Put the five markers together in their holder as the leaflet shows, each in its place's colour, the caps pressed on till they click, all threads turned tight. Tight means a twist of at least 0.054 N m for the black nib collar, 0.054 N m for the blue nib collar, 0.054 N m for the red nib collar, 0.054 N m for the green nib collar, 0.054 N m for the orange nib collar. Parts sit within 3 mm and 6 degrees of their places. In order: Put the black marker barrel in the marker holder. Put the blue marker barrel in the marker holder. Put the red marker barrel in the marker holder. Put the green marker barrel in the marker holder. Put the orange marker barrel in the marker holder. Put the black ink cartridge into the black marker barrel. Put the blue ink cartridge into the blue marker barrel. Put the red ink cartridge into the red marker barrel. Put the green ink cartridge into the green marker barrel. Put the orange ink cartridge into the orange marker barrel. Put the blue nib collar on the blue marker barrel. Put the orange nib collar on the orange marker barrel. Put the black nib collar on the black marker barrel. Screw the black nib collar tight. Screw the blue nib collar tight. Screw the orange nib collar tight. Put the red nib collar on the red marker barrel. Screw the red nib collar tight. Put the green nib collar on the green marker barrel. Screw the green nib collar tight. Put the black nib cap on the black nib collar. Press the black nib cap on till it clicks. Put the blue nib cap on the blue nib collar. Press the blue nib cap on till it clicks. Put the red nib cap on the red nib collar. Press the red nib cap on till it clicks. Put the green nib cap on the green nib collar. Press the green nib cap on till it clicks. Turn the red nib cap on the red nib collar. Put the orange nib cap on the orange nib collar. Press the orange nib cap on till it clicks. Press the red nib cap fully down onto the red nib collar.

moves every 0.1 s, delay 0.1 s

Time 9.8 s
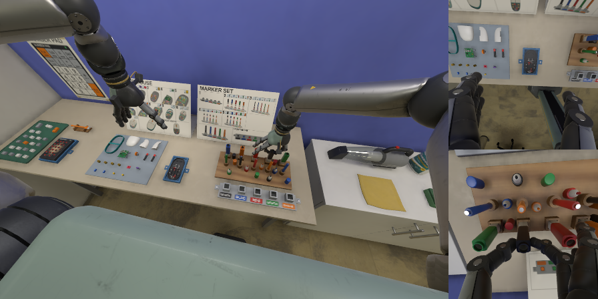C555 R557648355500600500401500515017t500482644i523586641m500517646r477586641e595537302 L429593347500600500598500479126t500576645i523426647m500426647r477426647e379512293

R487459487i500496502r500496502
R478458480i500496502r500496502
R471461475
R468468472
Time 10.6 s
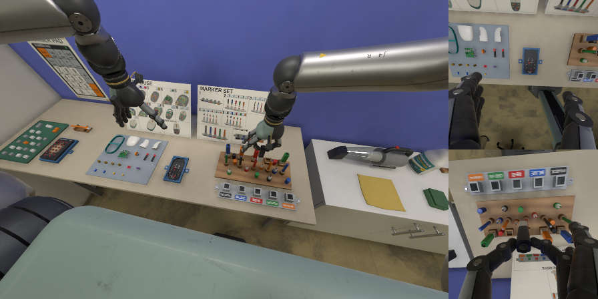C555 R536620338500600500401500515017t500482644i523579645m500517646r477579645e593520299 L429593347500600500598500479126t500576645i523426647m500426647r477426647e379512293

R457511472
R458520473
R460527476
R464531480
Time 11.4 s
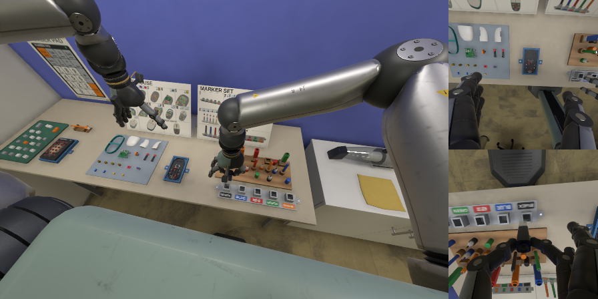C555 R503638318501600499401501516017t500482644i523577645m500517646r477577645e569533309 L429593347500600500598500479126t500576645i523426647m500426647r477426647e380512293

R500505497
R501501498
hold
hold
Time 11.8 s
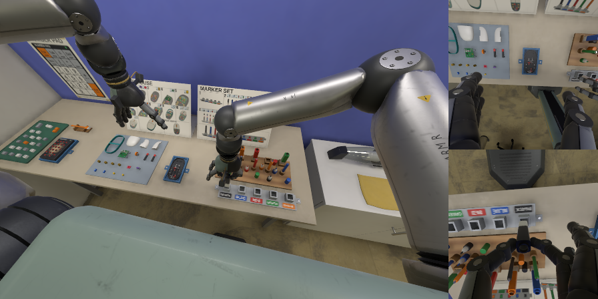C555 R502640318500600500401500516017t500482644i523577645m500517646r477577645e568534310 L429593347500600500598500479126t500576645i523426647m500426647r477426647e380512293

R500500499
R499501499501499501500
R500503499
R501504499e498499500
R501505499e498502501
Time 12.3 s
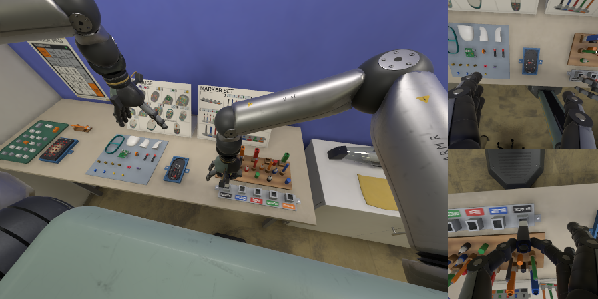C555 R502641318499600500401499515017t500482644i523577645m500517646r477577645e568535310 L429593347500600500598500479126t500576645i523426647m500426647r477426647e380512293

R500504499e499504501
R500505498e499504501
R501505499
R501504499
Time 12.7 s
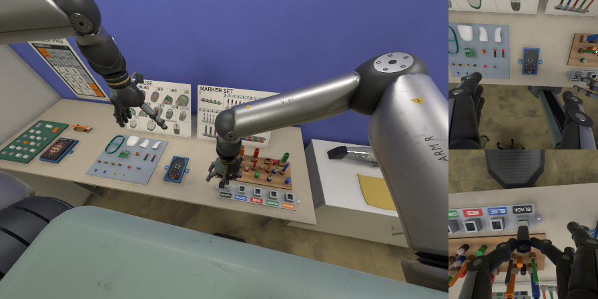C555 R502644318499600500401499515017t500482644i523577645m500517646r477577645e568536310 L429593347500600500598500479126t500576645i523426647m500426647r477426647e380512293

R501505499
R501505498
R501505498
R501505499
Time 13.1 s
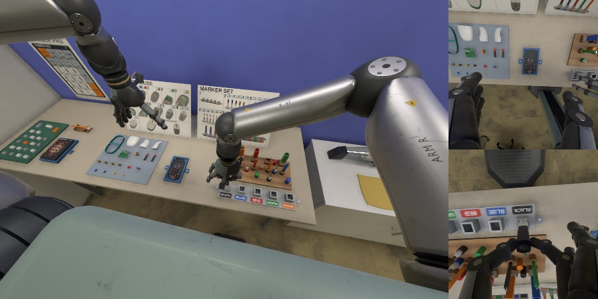C555 R502647318499600500401499515017t500482644i523577645m500517646r477577645e567538310 L429593347500600500598500479126t500576645i523426647m500426647r477426647e380512293

R501505499
R500504499
R500504499
R501505498
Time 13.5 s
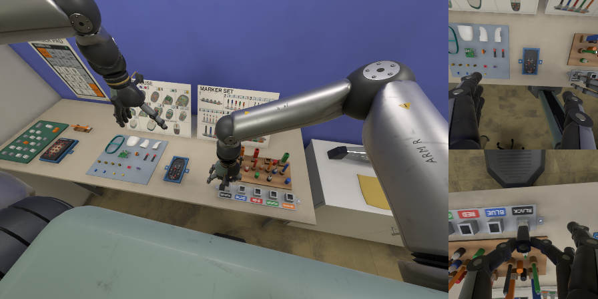C555 R502649318499600500401499515017t500482644i523577645m500517646r477577645e567540311 L429593347500600500598500479126t500576645i523426647m500426647r477426647e380512293

R501505498
R501505499
R501505499
R501504499
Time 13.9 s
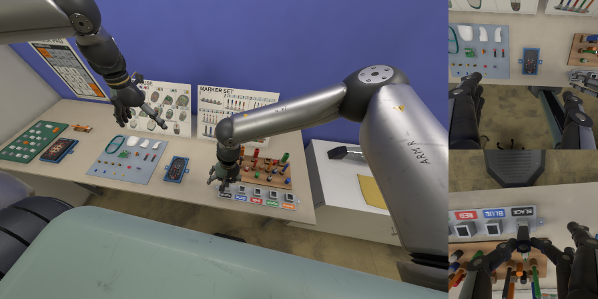C555 R502651318499600500401499515017t500482644i523577645m500517646r477577645e566541311 L429593347500600500598500479126t500576645i523426647m500426647r477426647e380512293

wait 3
Rt500505499m500492498
Rt500501500m500499500
Rt500499500m500501500
hold
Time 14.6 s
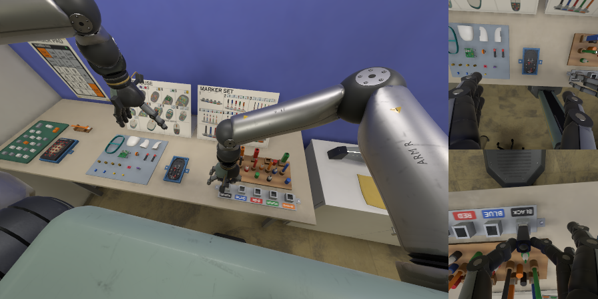C555 R502652318499600500401499515020t500481645i523577645m500519646r477577645e566542311 L429593347500600500598500479126t500576645i523426647m500426647r477426647e380512293

Rt500499500m500500499
Rt500498500i500502499m500501500r500502499
Rt500497500i500503499m500502500r500503499
Ri500503499r500503499
Rt500498500i500508496r500508496
Ri500514492r500514492
Rt500499500i500516490m500501500r500516490
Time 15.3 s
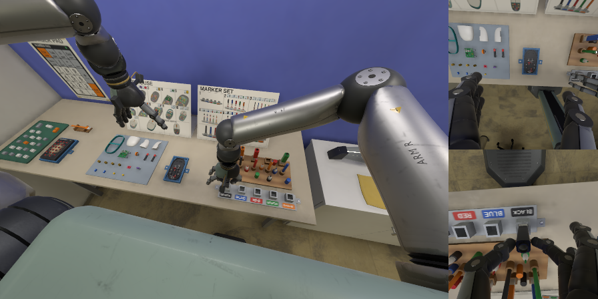C555 R502652318499600500401499515025t500478645i523583642m500521646r477583642e566542311 L429593347500600500598500479126t500576645i523426647m500426647r477426647e380512293

Rt500499500i500514490r500514490
hold
Rt500499500i500506496r500506496
hold
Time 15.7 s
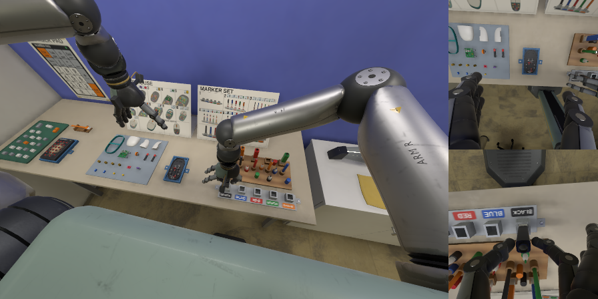C555 R502652318499600500401499515027t500477645i523598632m500521646r477598632e566542311 L429593347500600500598500479126t500576645i523426647m500426647r477426647e380512293

R501495499t500496500i500502498m500504500r500502498
R500488499
R500478501i500501499r500501499
R501469505
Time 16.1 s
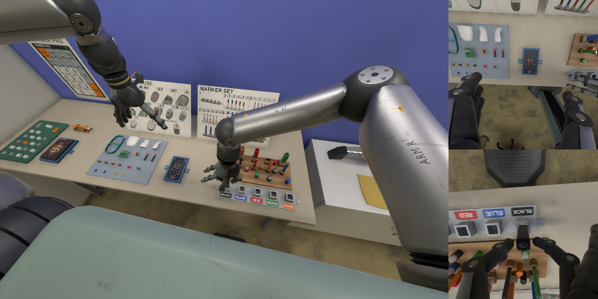C555 R502650318499600500401499515032t500475645i523601630m500524646r477601630e567541311 L429593347500600500598500479126t500576645i523426647m500426647r477426647e380512293

R502471518e499481497
R503482536e493487498
R503492550499501500500e488496500
R503497553
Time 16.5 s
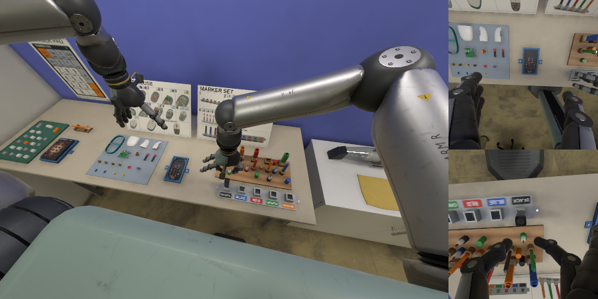C555 R502640327499600501401499515034t500473645i523603629m500525646r477603629e567533310 L429593347500600500598500479126t500576645i523426647m500426647r477426647e380512294

R504498554
R503498553
R503500548
R503503538
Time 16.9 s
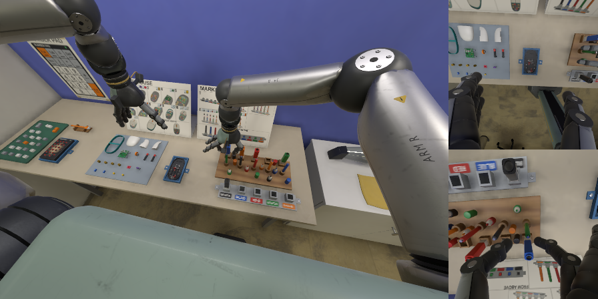C555 R503639353499600499401500515034t500473645i523603629m500525646r477603629e556536310 L429593347500600500598500479126t500576645i523426647m500426647r477426647e380512293

R502506526
R502508514
R502507504
R501502500501501500500
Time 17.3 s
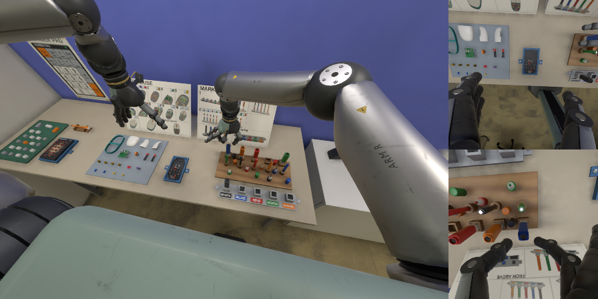C555 R504641363499600499401500515034t500473645i523603629m500525646r477603629e550540310 L429593347500600500598500479126t500576645i523426647m500426647r477426647e380512293

R501499498
hold
hold
R501505499
